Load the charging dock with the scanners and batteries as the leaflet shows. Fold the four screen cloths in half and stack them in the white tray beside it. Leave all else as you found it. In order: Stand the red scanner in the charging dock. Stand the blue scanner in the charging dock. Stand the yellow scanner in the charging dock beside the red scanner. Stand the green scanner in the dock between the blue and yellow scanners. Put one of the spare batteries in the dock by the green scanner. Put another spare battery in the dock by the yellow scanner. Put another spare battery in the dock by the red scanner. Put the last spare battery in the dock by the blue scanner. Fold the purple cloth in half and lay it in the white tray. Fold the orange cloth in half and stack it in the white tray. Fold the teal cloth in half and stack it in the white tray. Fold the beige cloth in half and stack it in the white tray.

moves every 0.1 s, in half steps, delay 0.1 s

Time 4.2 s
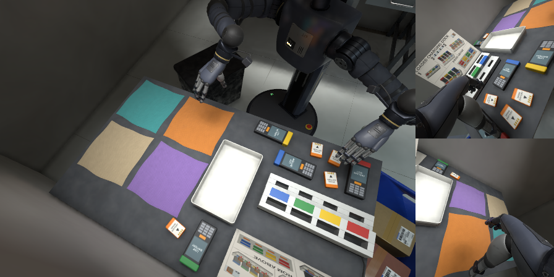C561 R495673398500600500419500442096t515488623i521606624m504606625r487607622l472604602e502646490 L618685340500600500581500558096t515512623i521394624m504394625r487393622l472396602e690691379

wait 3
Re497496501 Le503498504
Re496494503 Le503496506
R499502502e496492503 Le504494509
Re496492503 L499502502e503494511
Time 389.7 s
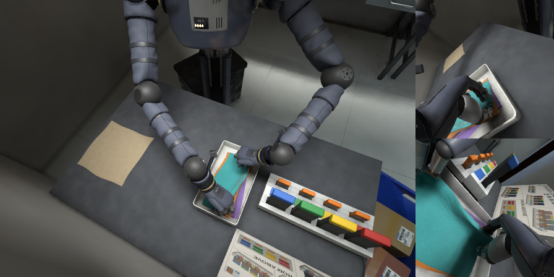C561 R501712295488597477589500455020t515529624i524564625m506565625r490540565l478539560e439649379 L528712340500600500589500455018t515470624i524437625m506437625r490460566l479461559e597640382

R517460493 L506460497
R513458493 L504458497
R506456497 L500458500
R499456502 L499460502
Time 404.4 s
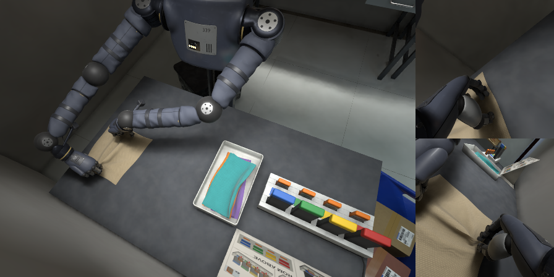C561 R371716336501600499590499457000t517535624i524550626m506549624r490543556l478541551e380657413 L393719381499600500590501456029t515477624i523432624m506433624r490460564l479461558e492660368

Lt501486497i499508499m500507499r500500497l501499497
L503504499i499507499
Li499507499m500505500r500500497l500500498
Lt500499500r500500497l500500498
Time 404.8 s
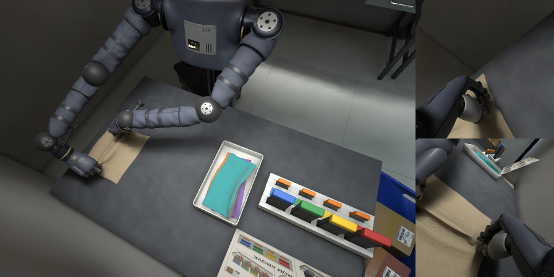C561 R371717336501600499590499457000t517535624i524550626m506549624r490543556l478542551e380657413 L392719382498600500590502456005t516459620i522438624m506441622r490460561l479460555e492661368

Lt500502501i500503500m500502501l500500498
Lt500505502i501502500m500500501r500499498l500499498
Lt499506502i501501500m500499501
L504502497t499506502m500499501r499498500l500499500
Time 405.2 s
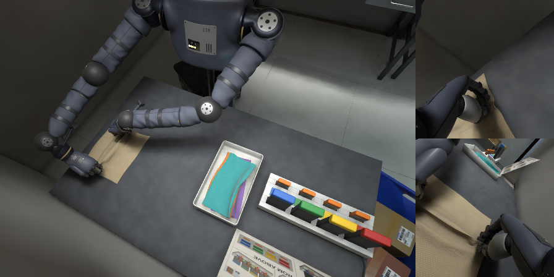C561 R371716336501600499590499457000t517535624i524550626m506549624r490543556l478541551e380657413 L392719382498600500590502456005t516460621i523440624m506442623r490460558l479460553e492661368

L504496497t499505502i500500501m500498501r499499501l500500501
L503490499t500504502i500500501r500500503l500500503
L500484500m500499501r500500503
L500484500r500500503l501501503
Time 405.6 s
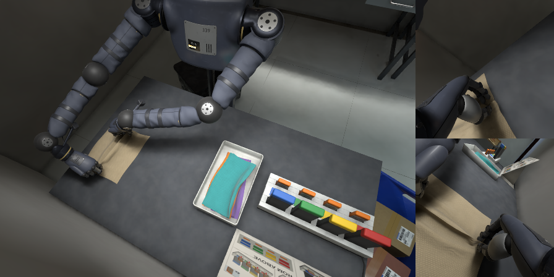C561 R371717336501600499590499457000t517535624i524550626m506549624r490543556l478541551e380657413 L393718382499600500590501456013t515467624i523439625m506440624r490459560l478460554e492660368

L500488500t500504500i500496500m500495501r500500503l500501502
L500492500t500505500i500494500m500493500
Lm500494500r500500502l500500502
Lr500500502
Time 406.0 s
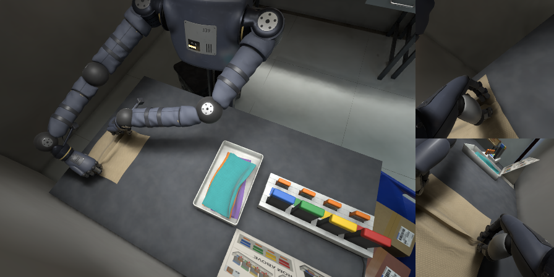C561 R371717336501600499590499457000t517535624i524550626m506549624r490543556l478542551e380657413 L393716381499600500590501456022t515472624i523435625m506435625r490459563l478461557e493659367

Lr500500502
Ll500500502
L500498500t500508500i500492500m500492500r500501501
L499496502t500511500i500489500m500489500r500501501l501500501
hold
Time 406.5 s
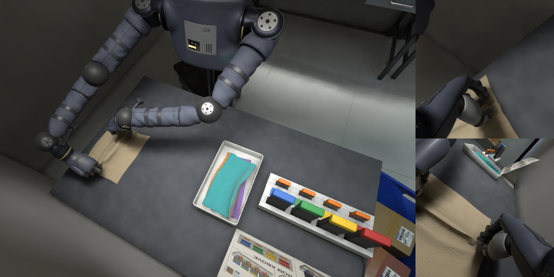C561 R371717336501600499590499457000t517535624i524550626m506549624r490543556l478542551e380657413 L393716381499600500590501456032t515476624i523430625m506430625r490459565l478461559e492659367

L499498502
hold
L500500500
hold
L500502500
hold
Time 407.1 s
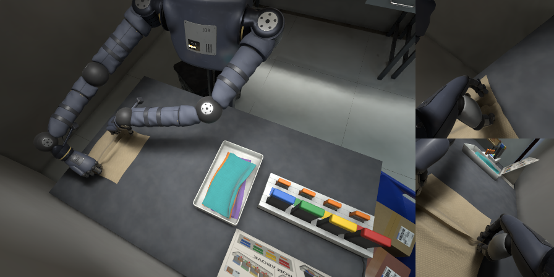C561 R371717336501600499590499457000t517535624i524550626m506549624r490543556l478541551e380657413 L392715382499600500590501456047t515484624i523423625m506423625r490460566l479461559e492659367

L500500500
hold
R500496500 L500496500
R500484500e501486498 L500484500e501484498
R500468500e501468498 L500468500e501468498
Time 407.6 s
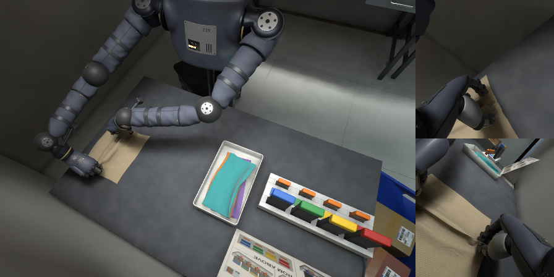C561 R371716336501600499590499457000t517535624i524550626m506549624r490543556l478541551e380657413 L392715382499600500590501456047t515484624i523423625m506423625r490460566l479461559e492659367

R502454501e500456500 L502454501e501456498
R502446501e496452503 L502446501e502452496
R502444501e496454503 L500446500e500452496
R500454500e499456502 L500454500e501456498
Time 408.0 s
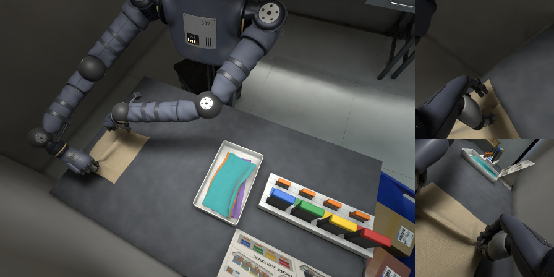C561 R371707336501600499590499457000t517535624i524550626m506549624r490543556l478541551e379648413 L392706382498600500590501456047t515484624i523423625m506423625r490460566l479461559e492650367

R500460500e501458498 L500460500e500458500
R500458500e501458498 L500460500e500458500
R502456501e500458500 L500458500e500458500
R502462501e501458498 L502462501e502460501
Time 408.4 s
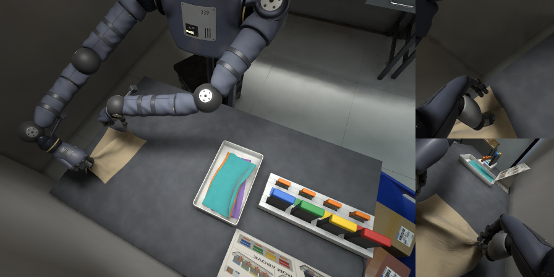C561 R371698335501600499590499457000t517535624i524550626m506549624r490543556l478541551e379639413 L392697382499600500590501456047t515484624i523423625m506423625r490460566l479461559e492641366

R500474500e506462494 L502474501e501466503
L501488498
R500498500
L500500500
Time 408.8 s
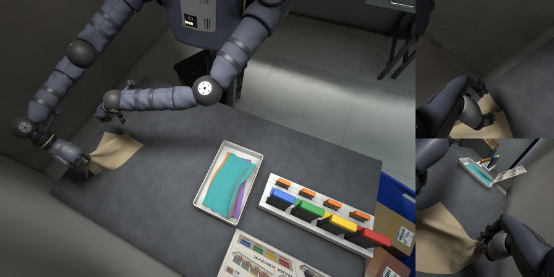C561 R371692336501600499590499457000t517535624i524550626m506549624r490543556l478541551e380632412 L392691382499600500590501456047t515484624i523423625m506423625r490460566l479461559e492634367

hold
hold
hold
hold
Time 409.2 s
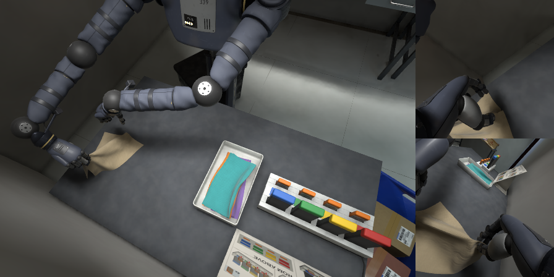C561 R371692336501600499590499457000t517535624i524550626m506549624r490543556l478541551e380633413 L392691382499600500590501456047t515484624i523423625m506423625r490460566l479461559e492634367

hold
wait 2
R502496501 L503498499t500501500i500499500m500499500
R504480502497500501500 L513494498494500503500t500509500i500491500m500491500
R504460505496500503500 L526488494486500508500t500518500i500483500m500483500
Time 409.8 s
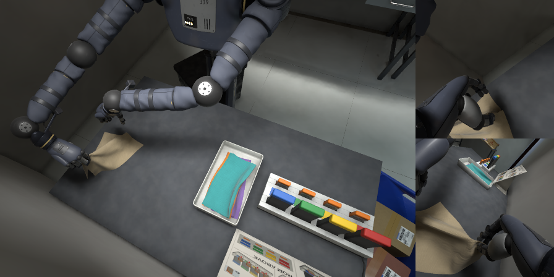C561 R371691336501600499590499457000t517535624i524550626m506549624r490543556l478541551e380632413 L393691382498600500590501456048t515484624i523422625m506422625r490460566l479461559e492634367

R507440508493500505500 L537484491480502512500t500518500i500483500m500482500
R511428508491500504500 L546482491476504514500i500489500
R513424509491502504500 L548480492476504514500
R516426509490502506500 L549480490476504514500
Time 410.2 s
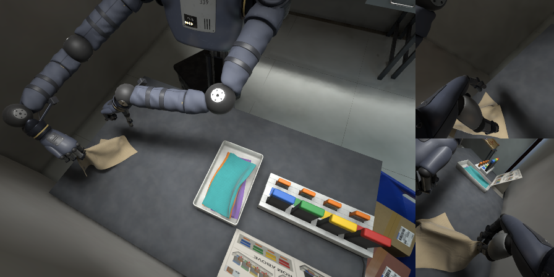C561 R372678337497600494590499456000t517535624i524550626m506549624r490543556l478541551e374632421 L400687379489598484589503455085t515503624i523403625m506403625r490460566l479461559e502634359

R519428508488500505500 L547480489474504513500
R519426506488500505500 L547482489474504515500
R525426504488500505500 L547482489474504515500
R529430505490500506500 L549482490474504513500
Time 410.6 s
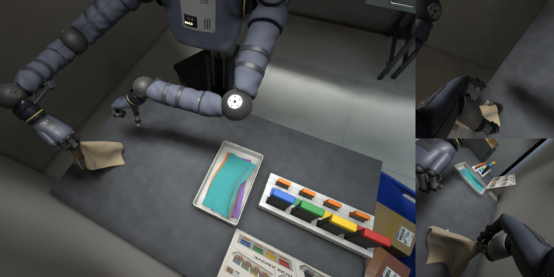C561 R376663338493599485590500456000t517535624i524550626m506549624r490543556l478541551e369630428 L410683376477592467587504451086t515504624i523403626m506403625r490460566l479461559e514634352

R536434501491500504500 L547482489474504513500
R542438498492500502500 L547484489476504514500
R549444493494500503500 L547484489476504514500
R554448488494500503500 L547482489474502513500e556508494
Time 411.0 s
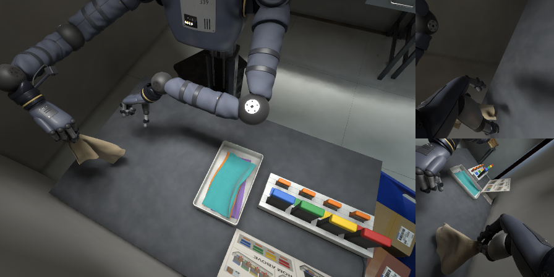C561 R384649338489597479590500456000t517535624i524550626m506549624r490543556l478541551e366627430 L420679373467581452585504448086t515504624i523403626m506403625r490460566l479461559e526636350

R560454485495500502500 L548482487474502515500e557508497
R563458484495500502500 L546484486474504515500
R566464484 L547484489474504513500
R565466481496500503500 L547482489474504513500
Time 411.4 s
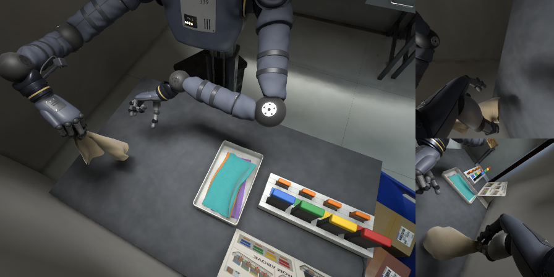C561 R397639334487596475590500456000t517535624i524550626m506549624r490543556l478542551e368625425 L429674370457566439584503445086t515504624i523403626m506403625r490460566l479461559e539638349

R568472480495500502500 L545484488474504515500
R568474480495500502500 L546484486474504515500
R570478481495500502500 L546484486474502515500
R568478480495500502500 L543484487474502513500
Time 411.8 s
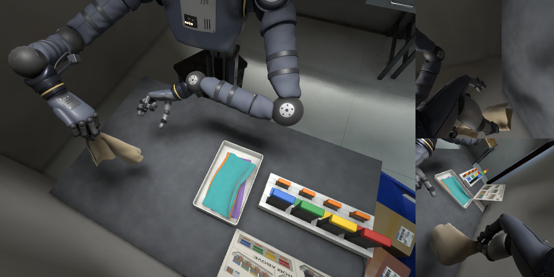C561 R411633330486595472590500456000t517535624i524550626m506549624r490543556l478542551e371623418 L439670367449548429582502442086t515504624i523403626m506403625r490460566l479461559e552641351

R554486484 L535488490480502512500
R536490488497500501500 L524492493486502508500
R517496493 L511496497
L503498499497500501500
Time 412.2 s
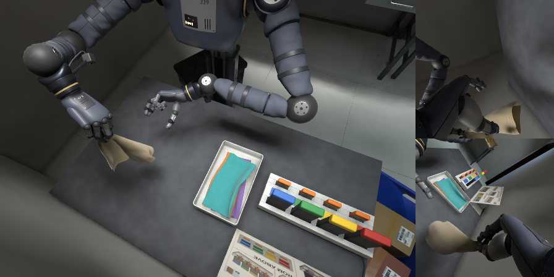C561 R422630327485594470590500456000t517535624i524550626m506549624r490543556l478541551e375622412 L446667365445535424581501441086t515504624i523403626m506403625r490460566l479461559e564643355

hold
hold
hold
R502500501
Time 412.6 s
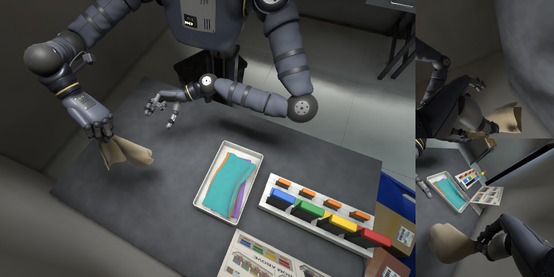C561 R421631327485594469590500456000t517535624i524550626m506549624r490543556l478542551e376622411 L446667365445534424581500441086t515504624i523403626m506403625r490460566l479461559e564643355

hold
hold
hold
hold
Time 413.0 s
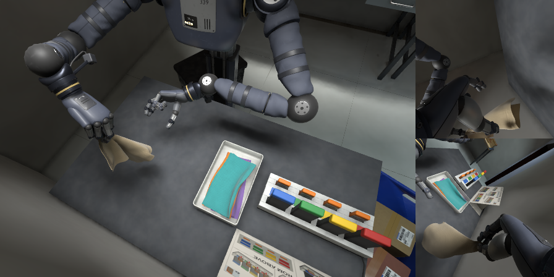C561 R422631327485594469590500456000t517535624i524550626m506549624r490543556l478542551e376622411 L446667365445535424581500441086t515504624i523403626m506403625r490460566l479461559e564643355

hold
hold
hold
hold
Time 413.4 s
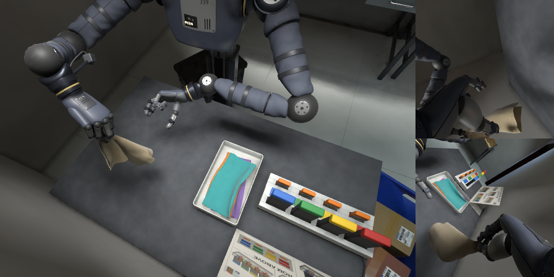C561 R422631327485594469590500456000t517535624i524550626m506549624r490543556l478541551e376622411 L446667365445535424581500441086t515504624i523403626m506403625r490460566l479461559e564643355

hold
hold
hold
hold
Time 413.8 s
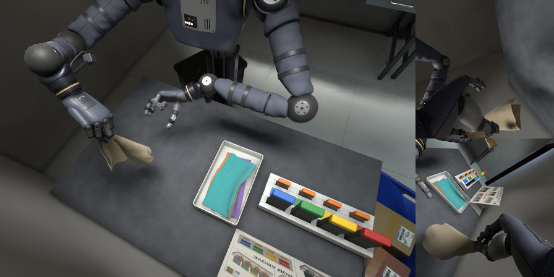C561 R422631327485594469590500456000t517535624i524550626m506549624r490543556l478541551e376622411 L446667365445535424581500441086t515504624i523403626m506403625r490460566l479461559e564643355

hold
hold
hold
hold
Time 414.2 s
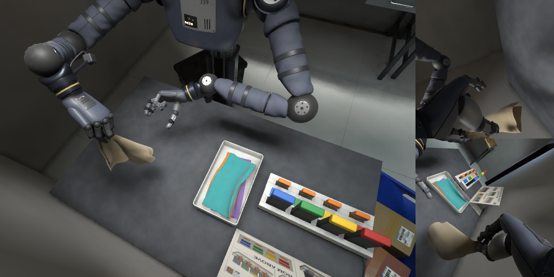C561 R422631327485594469590500456000t517535624i524550626m506549624r490543556l478541551e376622411 L446667365445535424581500441086t515504624i523403626m506403625r490460566l479461559e564643355

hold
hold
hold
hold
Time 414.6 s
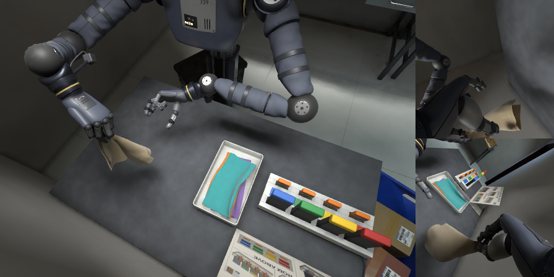C561 R422631327485594469590500456000t517535624i524550626m506549624r490543556l478541551e376622411 L446667365445535424581500441086t515504624i523403626m506403625r490460566l479461559e564643355

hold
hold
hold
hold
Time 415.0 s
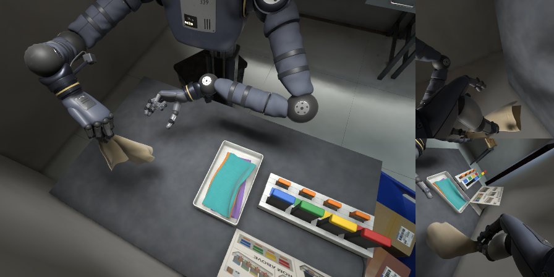C561 R422631327485594469590500456000t517535624i524550626m506549624r490543556l478541551e376622411 L446667365445535424581500441086t515504624i523403626m506403625r490460566l479461559e564643355

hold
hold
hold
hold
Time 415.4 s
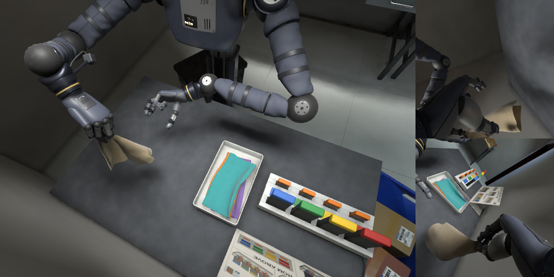C561 R422631327485594469590500456000t517535624i524550626m506549624r490543556l478542551e376622411 L446667365445535424581500441086t515504624i523403626m506403625r490460566l479461559e564643355

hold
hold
L502502492500508500500
L504504480500518500500
L506506469500524500500
